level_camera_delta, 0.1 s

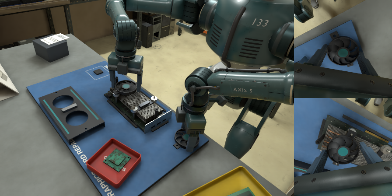R -52 471 648, 0 100 0, 98 0 -21, 84. L 152 519 459, 1 100 0, 4 0 -100, 76. Base. Camera 544, 3 63 78, 100 -5 0

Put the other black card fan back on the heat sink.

R500497500 L500496500500500500490 B500500500
